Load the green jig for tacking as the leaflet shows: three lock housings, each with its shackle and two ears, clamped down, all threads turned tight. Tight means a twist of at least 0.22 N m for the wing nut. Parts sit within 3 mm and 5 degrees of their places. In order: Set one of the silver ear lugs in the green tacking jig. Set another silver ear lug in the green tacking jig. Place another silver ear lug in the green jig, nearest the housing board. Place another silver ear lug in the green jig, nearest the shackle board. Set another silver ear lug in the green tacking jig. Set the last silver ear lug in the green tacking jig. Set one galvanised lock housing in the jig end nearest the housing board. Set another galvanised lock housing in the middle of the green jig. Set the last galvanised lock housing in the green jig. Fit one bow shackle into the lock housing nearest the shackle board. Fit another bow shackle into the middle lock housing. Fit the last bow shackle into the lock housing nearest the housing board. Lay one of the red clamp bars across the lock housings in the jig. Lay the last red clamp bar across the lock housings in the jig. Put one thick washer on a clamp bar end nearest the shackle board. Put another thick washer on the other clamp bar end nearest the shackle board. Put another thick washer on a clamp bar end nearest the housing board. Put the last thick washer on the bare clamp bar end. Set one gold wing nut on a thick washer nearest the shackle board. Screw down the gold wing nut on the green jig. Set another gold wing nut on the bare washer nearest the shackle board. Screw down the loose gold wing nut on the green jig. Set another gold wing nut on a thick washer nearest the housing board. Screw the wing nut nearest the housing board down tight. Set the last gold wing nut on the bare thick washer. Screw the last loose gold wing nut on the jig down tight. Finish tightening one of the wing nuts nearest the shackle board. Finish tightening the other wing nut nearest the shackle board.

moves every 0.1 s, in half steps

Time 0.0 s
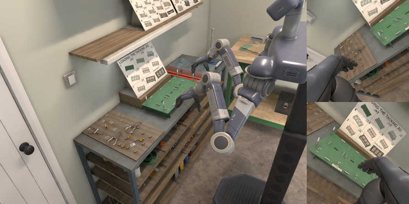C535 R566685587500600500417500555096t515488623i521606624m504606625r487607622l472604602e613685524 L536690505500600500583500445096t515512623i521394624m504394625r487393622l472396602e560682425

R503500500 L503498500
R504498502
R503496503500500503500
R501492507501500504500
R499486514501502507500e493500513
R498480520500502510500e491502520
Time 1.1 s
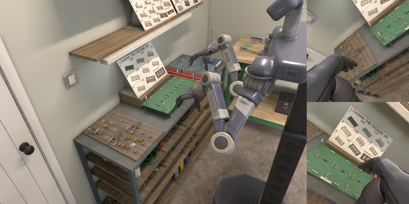C535 R563677596485599503419486557096t515488623i521606624m504606625r487607622l472604602e609686534 L536690505500600500583500445096t515512623i521394624m504394625r487393622l472396602e560682425

R502450544508502522500e488502548
R505446547509502524500e492502553
R508440551510502525500e494502559
R512436550513500526500e498502564
R518434547515500524500e500502567
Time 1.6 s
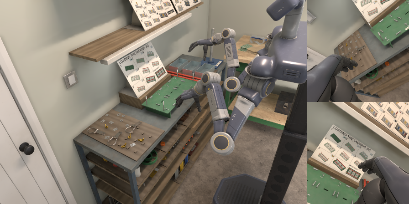C535 R563660610463592513426462555096t515488623i521606624m504606625r487607622l472604602e606686549 L536690505500600500583500445096t515512623i521394624m504394625r487393622l472396602e560682425

R522432546516500523500e504502572
R528430544518498522500e509502575
R533430540520498522500e518502576
R536432535520496522500e525502575
R540436530519496518500e530502576
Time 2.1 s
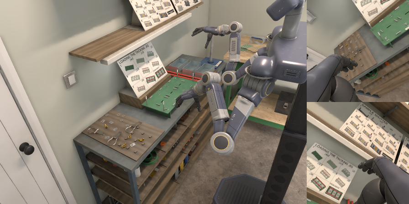C535 R568643621447581526434441547096t515488623i521606624m504606625r487607622l472604602e610686570 L536690505500600500583500445096t515512623i521394624m504394625r487393622l472396602e560682425

R540442524521494514500e538500575
R542452520520494509500e544502573
R543464522518494506500e551502572
R545474523517492502500e558500569
R545482523513492497500e564498564
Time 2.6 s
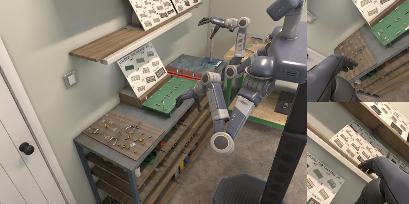C535 R579629629438569537437428529096t515488623i521606624m504606625r487607622l472604602e622686590 L536690505500600500583500445096t515512623i521394624m504394625r487393622l472396602e560682425

R548490521511494494500e568498558
R550496521509494492500e573498552
R552502520507494492500e576498546
R554508518502494490500e580498538
R557512516501496489500e582498531
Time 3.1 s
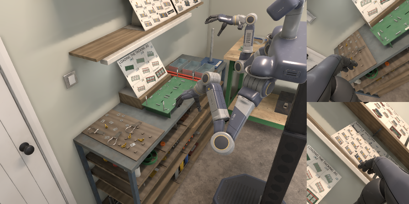C535 R592628635441571538430431520096t515488623i521606624m504606625r487607622l472604602e642685604 L536690505500600500583500445096t515512623i521394624m504394625r487393622l472396602e560682425

R558514515501496489500e584496524
R558516512498496488500e584498517
R559518506497496490500e583496510
R559520503494496489500e583496504
R558520502492496491500e578496498
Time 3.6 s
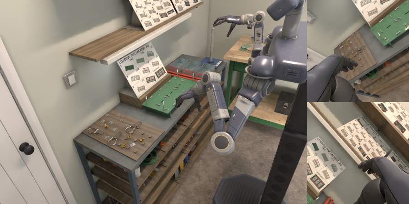C535 R608634638448578535423439519096t515488623i521606624m504606625r487607622l472604602e665684608 L536690505500600500583500445096t515512623i521394624m504394625r487393622l472396602e560682425

R558518499491496492500e573496492
R556520496491498492500e570496487 L502500499
R555518494491498492500e568496486
R552516491491498495500e563496482
R549516491491498495500e556498477
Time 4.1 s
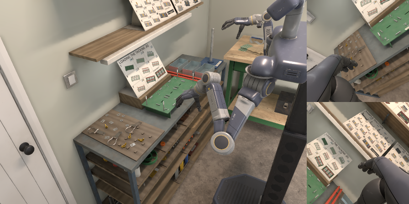C535 R623639637452584527418446521096t515488623i521606624m504606625r487607622l472604602e684683604 L536690505500600500583500445096t515512623i521394624m504394625r487393622l472396602e560682425

R545516489490500498500e550498475
R542512489490500498500e545498476
R538510487490500498500e542496479
R534508488492500499500e535496479
R530508489492500499500e529498482
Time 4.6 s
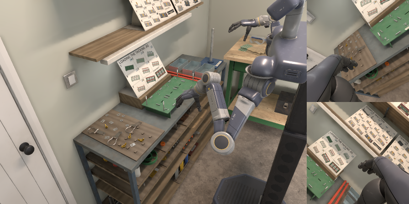C535 R634643634454587520417450526096t515488623i521606624m504606625r487607622l472604602e696683598 L536690505500600500583500445096t515512623i521394624m504394625r487393622l472396602e560682425

R525506490e525496483
R521504491497500500500e520498484
R517502492496500501500e514498489
R512502493e509498492
hold
